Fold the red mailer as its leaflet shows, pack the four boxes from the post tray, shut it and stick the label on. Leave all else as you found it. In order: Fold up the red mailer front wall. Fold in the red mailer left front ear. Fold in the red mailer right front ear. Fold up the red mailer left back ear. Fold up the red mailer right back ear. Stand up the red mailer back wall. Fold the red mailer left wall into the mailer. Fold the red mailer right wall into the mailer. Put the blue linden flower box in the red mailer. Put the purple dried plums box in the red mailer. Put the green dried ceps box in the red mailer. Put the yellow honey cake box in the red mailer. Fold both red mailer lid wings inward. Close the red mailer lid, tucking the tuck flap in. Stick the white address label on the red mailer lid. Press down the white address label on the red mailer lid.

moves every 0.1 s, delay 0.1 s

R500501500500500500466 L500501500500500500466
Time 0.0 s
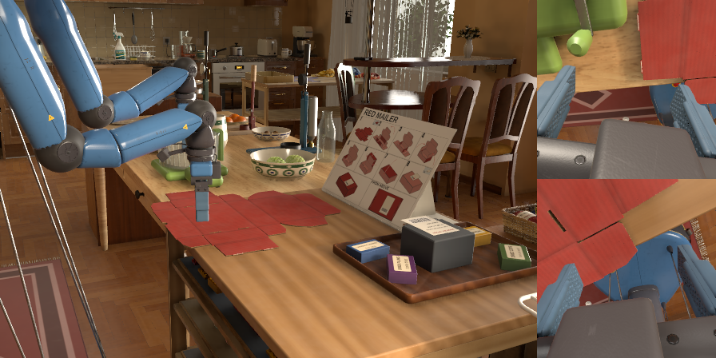C516 R461616577500600500513500401094e397567529 L436599696500600500513500401094e382566642

R493500492500500498500 L500505485501500498500
R481499479501501494500 L500510461502501494500
R473499470501502491500 L499513446502501493500
R471498467501502491500 L499512442500501495500
R471498468501502491500 L499513443499502497500
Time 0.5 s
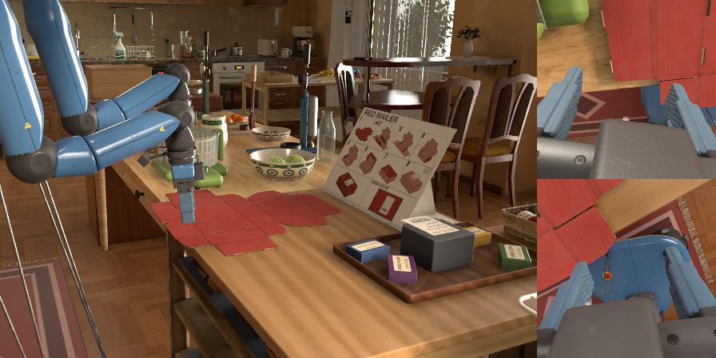C516 R452615567510600501511500401064e386571521 L436603679507600502512502401075e374570631

R473499470501502491500 L501515445499502496500
R481500478501502494500 L501516445499501495500
L501515445499501494500
R499501499 L501514445500501494500
R500501500499500500500 L501515444500501494500
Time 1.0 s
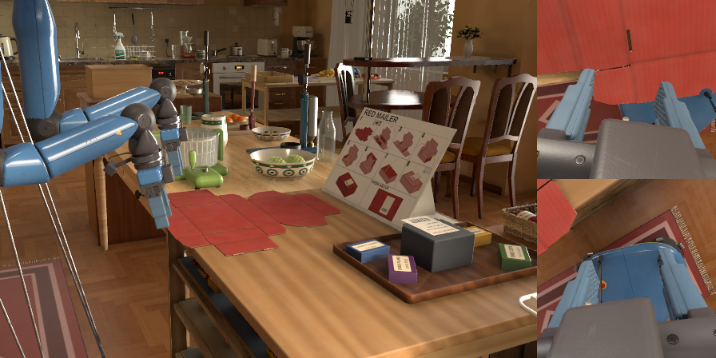C516 R442614556521598502508501400060e367572507 L436610647516599502509500400060e356572617

L500511459
L500505482499501498500
L501502497
hold
hold
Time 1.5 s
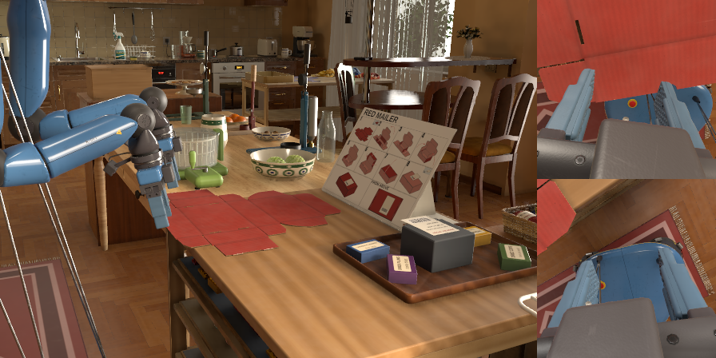C516 R442613556521598501508500400060e368572508 L436614633521598502508500400060e346571616

hold
R500502500
R500503500 L500502499
hold
hold
hold
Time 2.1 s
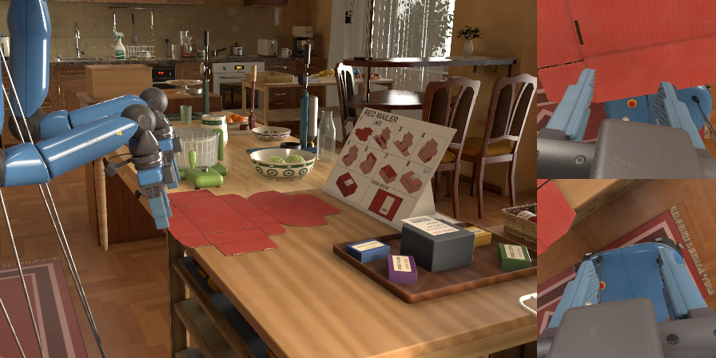C516 R442614556521598501508500400060e368572508 L436614633521598501508500400060e346571616

B501499505
B504496518
B509491534
L501502500 B513488547
B515486557
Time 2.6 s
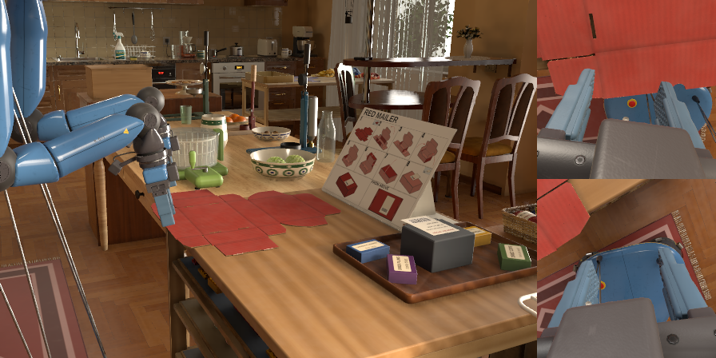C516 R445614561521598503516500401060e373572507 L433614638521598503515500401060e346571614

B516485564
B516484565
B515486559
B513488550
B510491538
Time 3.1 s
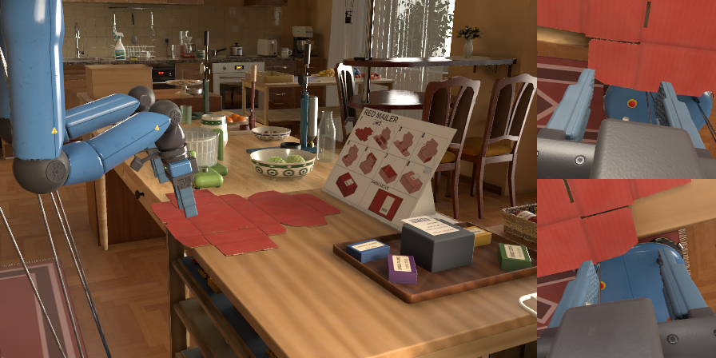C516 R453614578519598508538500407060e395572508 L424614649519598508538500407060e344571606

B505495522
hold
hold
hold
L500501500
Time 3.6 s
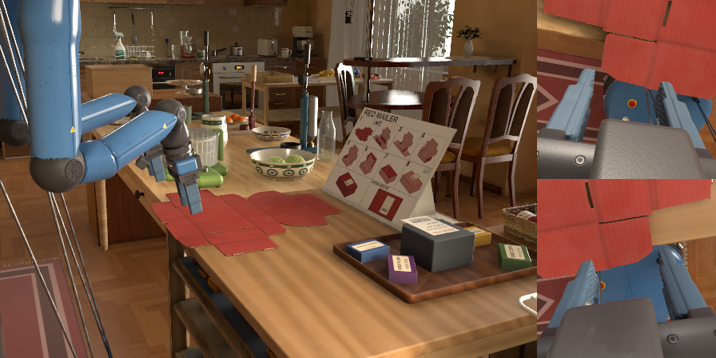C516 R454614582519598509543500410060e402572510 L421614652519598509543500410060e343571604

hold
hold
hold
hold
hold
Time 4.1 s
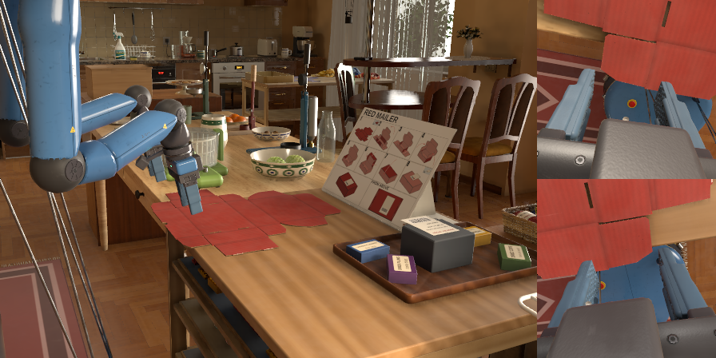C516 R454614582519598509543500410060e402572510 L421614652519598509543500410060e344571604

R507517496499500506500 L501517509496501505500
R513534492498501512500 L504533517492501509500
R511539495498501513500 L506538514492501510500
R505536499499500511500 L504537507493501509500
R500529502499500506500 L502530500496501505500
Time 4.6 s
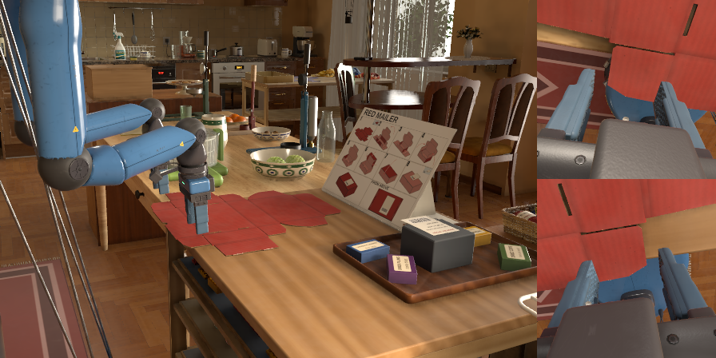C516 R458627580503600506542505409060e404572514 L423627657506600498542496409060e353572610

R497522504 L501522496
R496514503 L500514495
R497508503 L501508496
R498505506 L503505494
R496504510 L505504491
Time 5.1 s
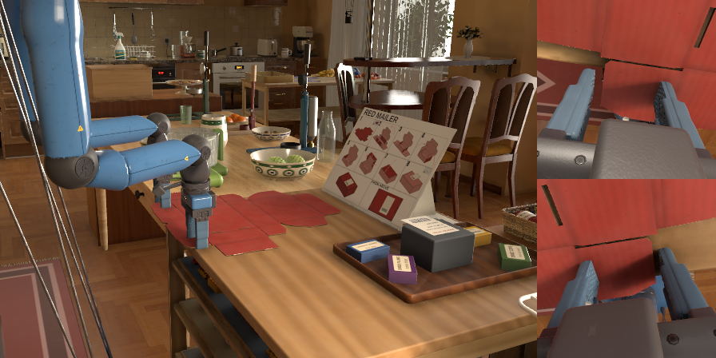C516 R457636581500600505542505409061e406572517 L423636655504600496541495409060e356572612

L504504493
L501504497
R498503506
hold
R499503505 L501504497
R501503500 L503504492
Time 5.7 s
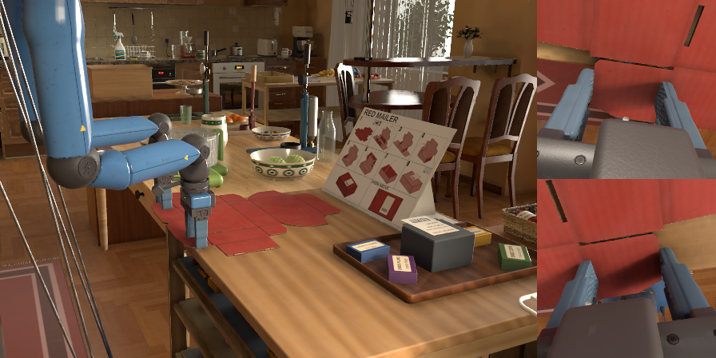C516 R457636582500600504542503409062e407572518 L424636654504600497541496409061e356572612

R503503494 L505504486
R505503487 L507504479
R507503482 L509504475
R508503480 L510504473
R508504480 L510504472
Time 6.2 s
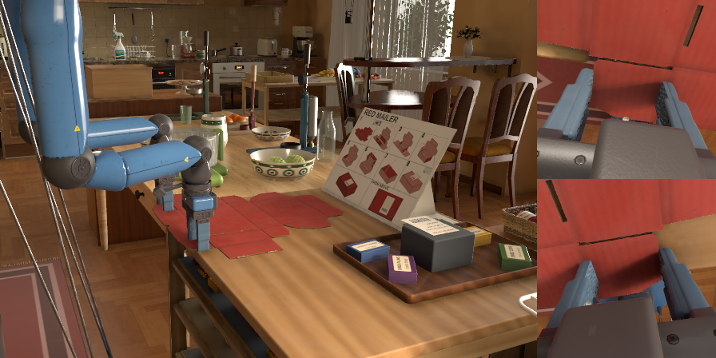C516 R459636577500600504542504409061e405572515 L426636648503600497542496409063e355572611

R507503481 L509504473
R507504481 L509504474498500499507
R507503484 L508504477
R505503486 L507504481
R504501489 L503502491
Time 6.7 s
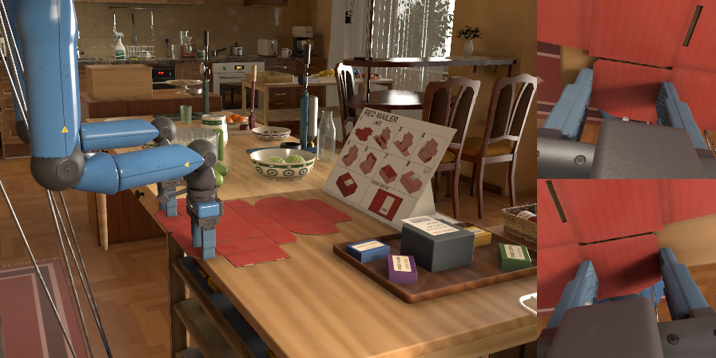C516 R463636566500600504542504409061e401572513 L430636636504600497542496409063e353572611

R504498491 L500499500
R504490494502501499500 L498490503500500498500
R502483497502501497500 L498483502501500497500
R499488499 L499489501
L500497501
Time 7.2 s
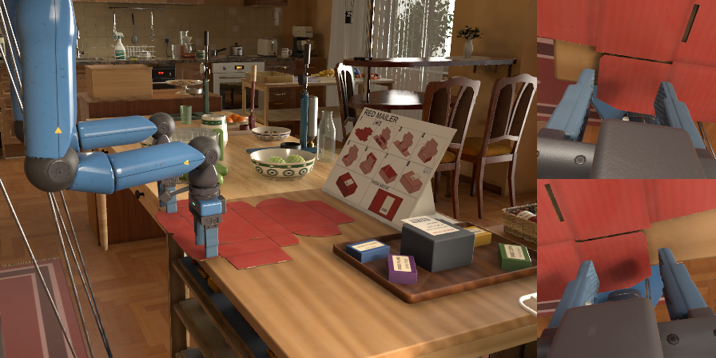C516 R465631561502600507541506409060e398572511 L431631635506600497542495409061e351572610

hold
hold
hold
hold
R508498518500500499534 L497501489501500496460
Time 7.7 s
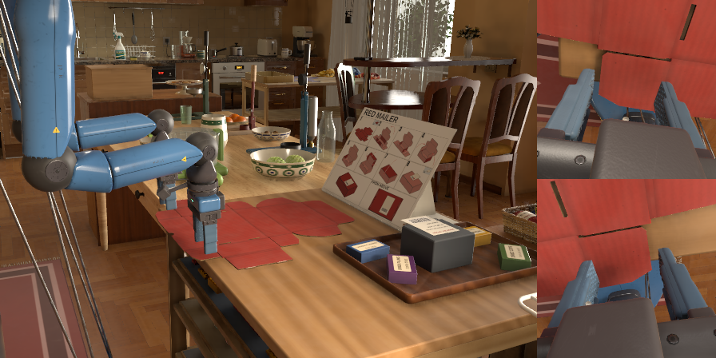C516 R464630561502600507541506409060e398572511 L431630636507600497542494409061e351572610

R516494536 L495501477502499492460
R519494542499500499500 L494502474501499491460
R519495542499500498500 L495502475501499491500
R519496543499500498500 L495502475501499491460
R519498542499500498500 L495501474501499491460
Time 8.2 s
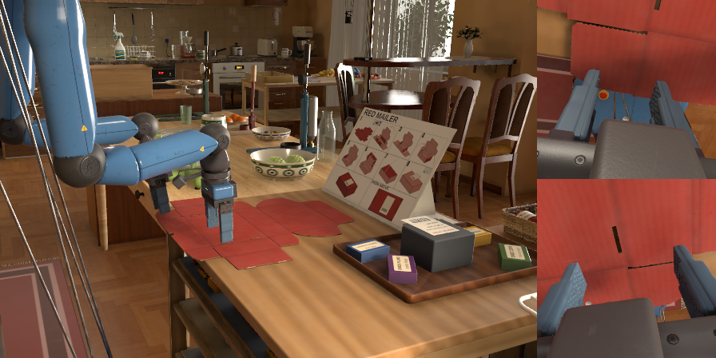C516 R472627579505600506541503409093e411572521 L428630625519598500542491410044e339571608

R519502539499500498500 L495501474500499491471
R518508533499500498500 L494501474500500491500
R512518521 L494501474501500492500
R505525508 L495500474501499492500
R501525501 L495501474501499491500
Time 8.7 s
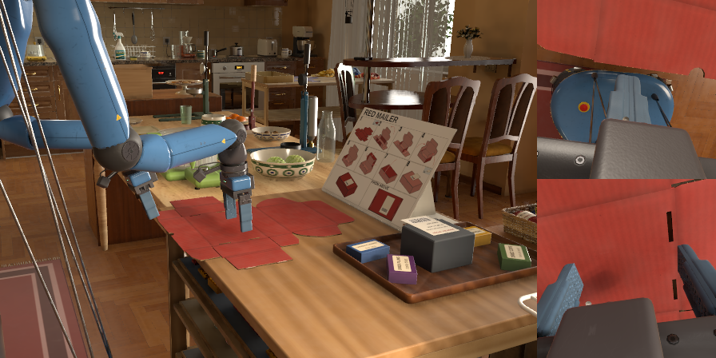C516 R482631597508600503541500409094e424568536 L425630610535594502542487410000e325567612

R500519500 L495501476501499492500
R500514500 L497502486500500495500
L501502496
hold
hold
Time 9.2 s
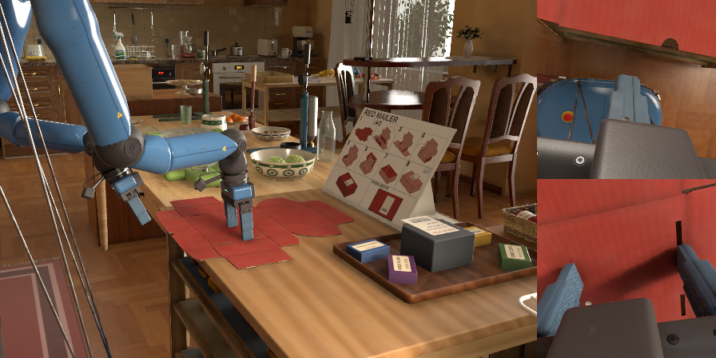C516 R482635598508600503541500409094e425567538 L422630600546589504541483410000e321565621

hold
L501502501
L502502502
L502503503
hold
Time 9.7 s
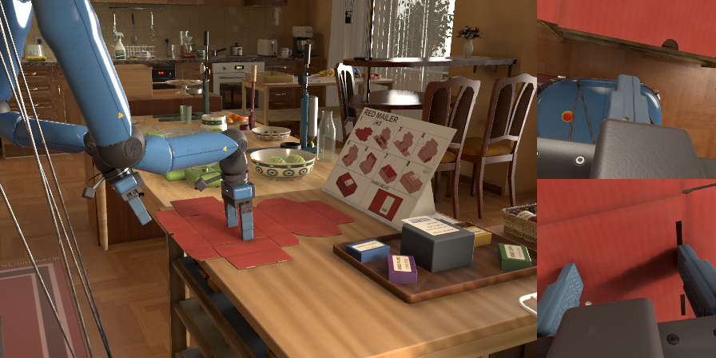C516 R482635598508600503541500409094e425567538 L422630601545589504541483410000e321565621

L502502501
hold
hold
L507512503501502495500
L512521505502505490500
L514523505503506489500
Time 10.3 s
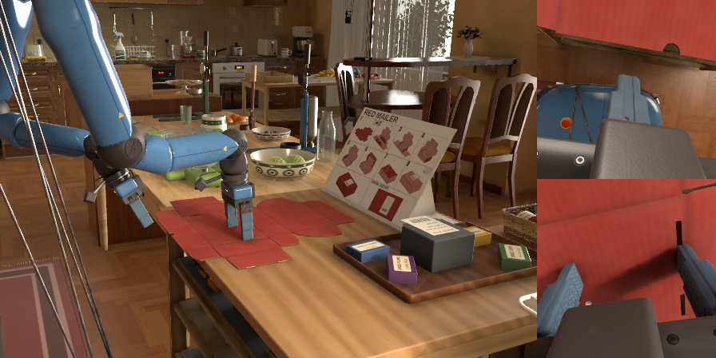C516 R482635598508600503541500409094e425567538 L424633601550586503538482409000e321565621

L516522504503505489500
L519521503502503492500
L519516503501501496500
L514501502501500498500
L507485502501500498500
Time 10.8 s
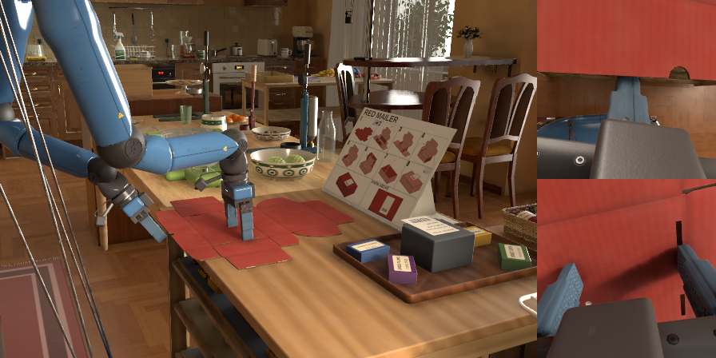C516 R482635598508600503541500409094e425567538 L433642603562578503529481406000e324567618

L504478503
L506478504500500499500
L511480505
L516481507499500501500
R499514499 L520481511496501504500
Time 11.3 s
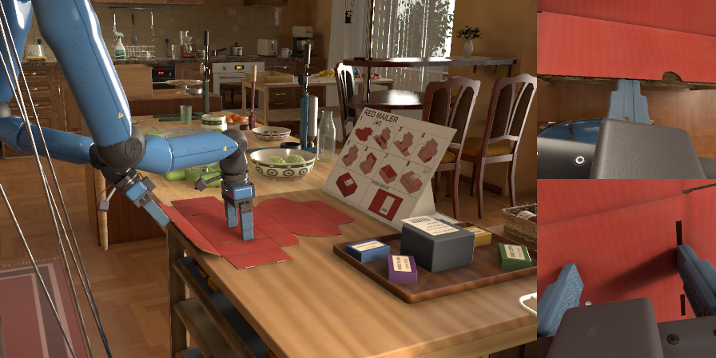C516 R483635598508600503541500409094e425567538 L435631604563577504529481406000e323566618

L523482515493502507500
L525488518490503509500
L526495519488503510500
L527502522488503512500
L525507523489502514500
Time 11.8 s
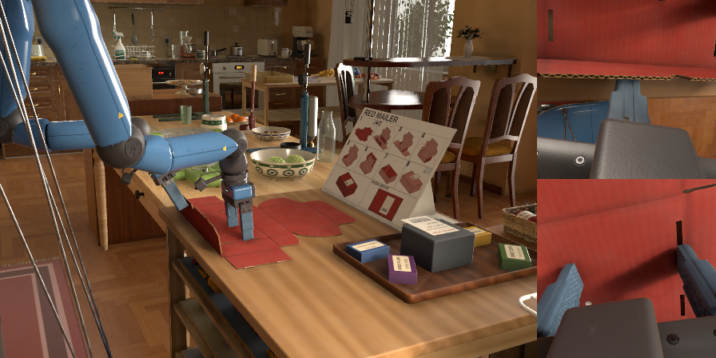C516 R483635598508600503540500408094e425567538 L446624612550586487529470409000e336570609

L522513522490501514500
L518518519491500513500
L513520513493500512500
L508520509496500510500
L506519508499499506500
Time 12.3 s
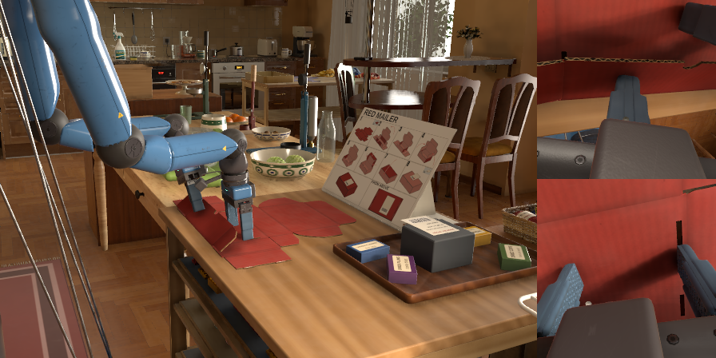C516 R483635598509600504540500408093e425567538 L455628620528591471534462414000e361572613

L504518506
L503518506
L503518506
hold
hold
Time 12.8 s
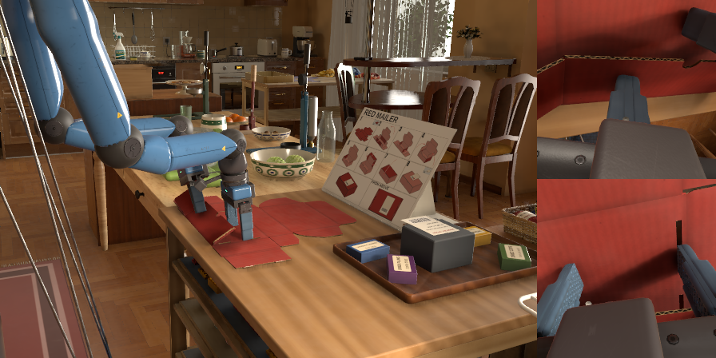C516 R483635598509600504541500409093e425567538 L455629621527591469535461415000e365571614

L502517506
hold
L502515505
L501515505
L501513505
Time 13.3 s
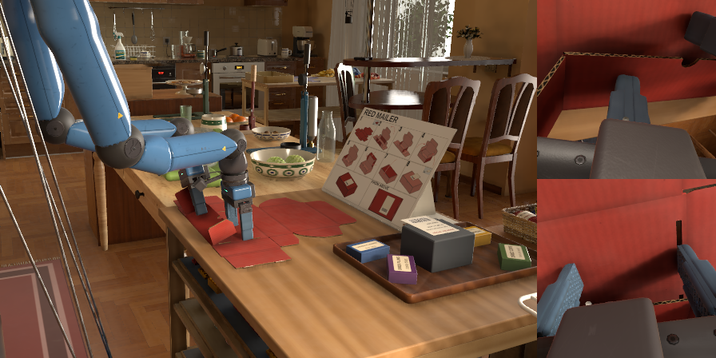C516 R483635598509600504541500409093e425567538 L456631621527591470535461415000e365571615

hold
hold
hold
hold
L499509504501499501500
L492499504505499496500
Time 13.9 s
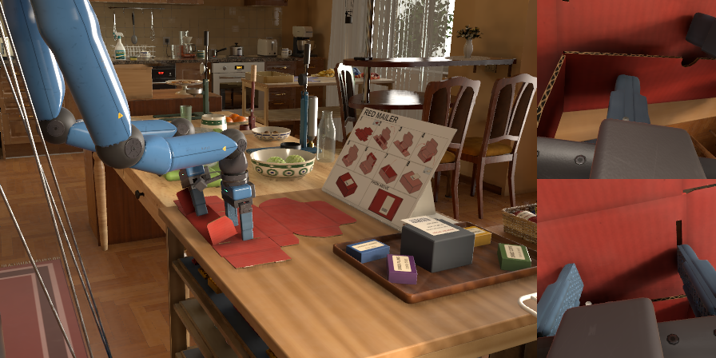C516 R483635598509600504541500409093e425567538 L456631621527592470535462415000e366571615

L483489503509499492500
L476486500511498492500
L472489499513497495500
L469495501513496500500
L467501504512495504500
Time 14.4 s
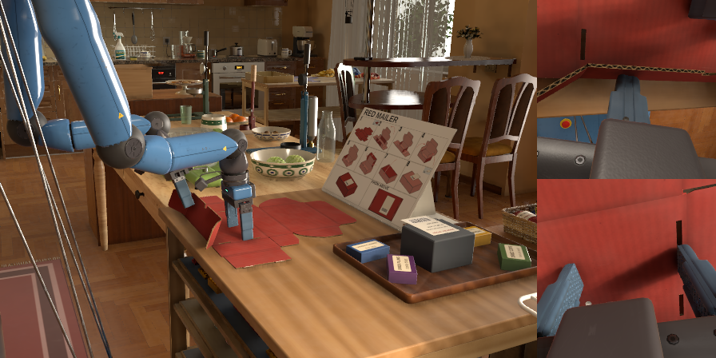C516 R483635598508600503541500409093e425567538 L446625621538591486533472410000e347572609

L466509506511495508500
L469513507509495509500
L482510505505496506500
hold
L501503501
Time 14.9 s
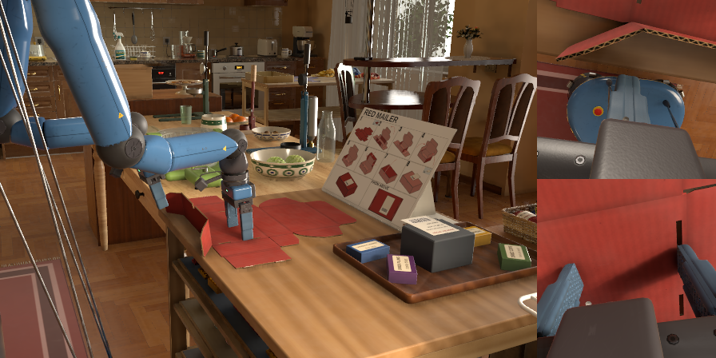C516 R483635598508600503541500409093e425567538 L429627624529596506543493410000e334570608

hold
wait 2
L502503500
L503503500
hold
hold
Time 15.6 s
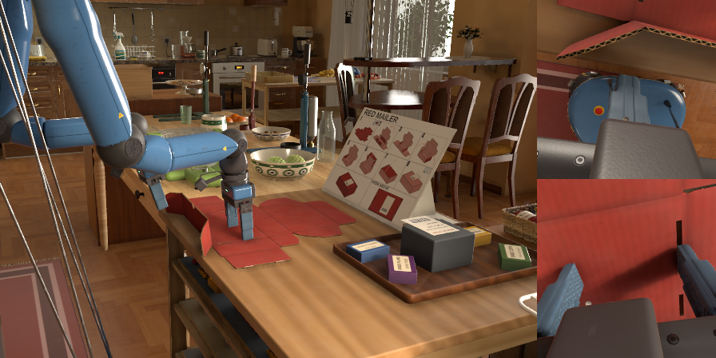C516 R483635598508600503541500409093e425567538 L429627624529596506543493410000e334570608

hold
L505508514503502503500
L509513529505503505500
L512510534504502504500
L515505534501501502500
L522502528497500501500
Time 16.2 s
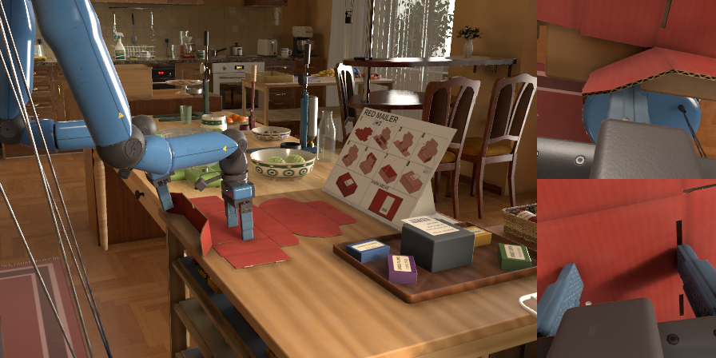C516 R483635598508600503541500409093e425567538 L432631633524596510541499409000e341571608

L529502520494500501500
L534502507493500502500
L536502495493500502500
L532502483492501502500
L525502473491501502500
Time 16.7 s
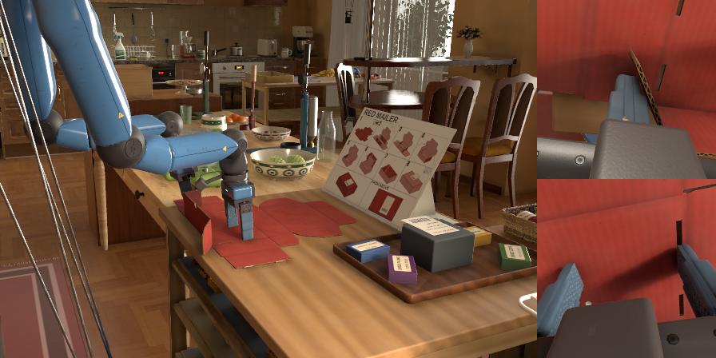C516 R483635598508600503541500409093e425567538 L447631640522598500540491409000e360572613

L512502466491500501500
L501502465492500501500
L498503479
L500503494498501500540
L501503500499501500540
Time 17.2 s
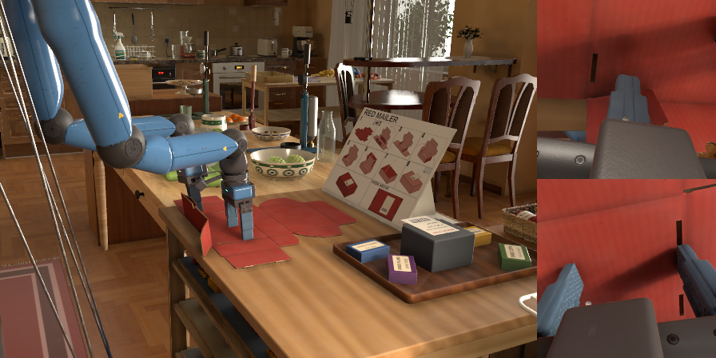C516 R483635598508600503541500409093e425567538 L452631625519597487540480411000e364572613

L501502501500500501540
L501502501500500501540
L502502501500500500540
L502503500500500500540
L501503500500500500540
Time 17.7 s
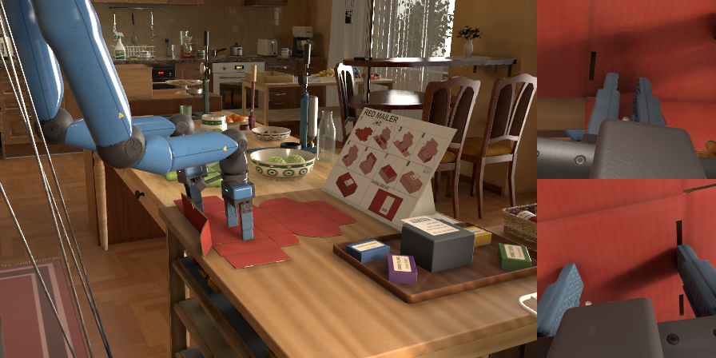C516 R483635598508600503541500409093e425567538 L452631625519597486539479410025e364572614

L501502501500500500540
L502502501500500500540
hold
hold
hold
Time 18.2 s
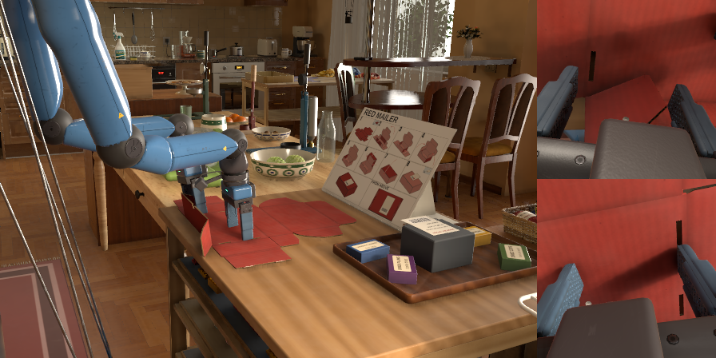C516 R483635598508600503541500409093e425567538 L452631625519597486539479410094e364572613

R500511498 L502503501500500501500
R502492498501500499500 L503504502503500503500
R504470496501500498460 L504505502506500504500
R498457487502500496460 L504505501507500504500
R486460475503500493460 L503505501508500505500
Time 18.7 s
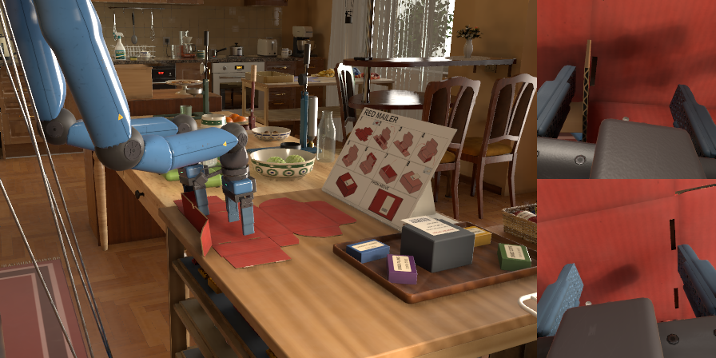C516 R484629598509600504540500408094e424568536 L453632626516598491540485410094e366572614

R478470465504500492500 L502504501508500505500
R473481460504500492500 L502504501507500504500
R470490460503500492460 L503509502504500503500
R468497462502500494460 L503513502
R463510471501500497460 L503515503
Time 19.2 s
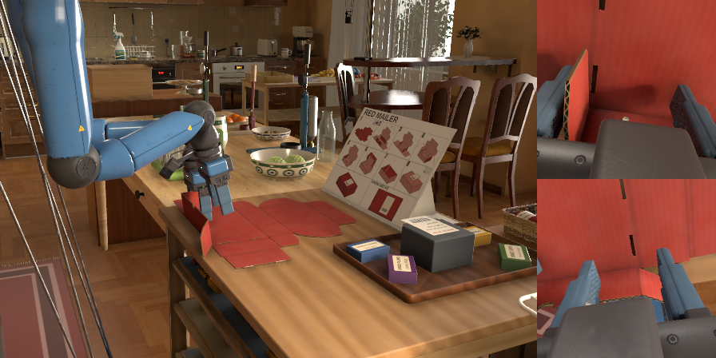C516 R472614580524597511540500409054e405572515 L455634626508600503540500409094e371571613

R461524481500500500460 L502516503
R475539490499500502460 L502517503
R495547496498500503463
R516532493 L502517503
R530512488
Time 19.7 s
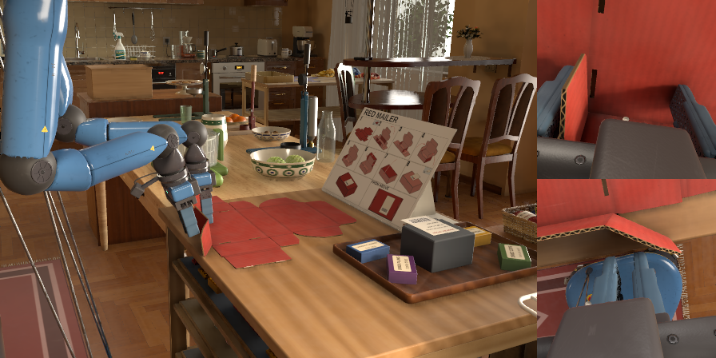C516 R456628569525596511540500409014e394570501 L455635626507600503540500409094e373570614

R536503493502500503500 L502517503501500498500
R538501504503500505500
R534502518503500506500
R526502530503500507500
R513502538504500507500
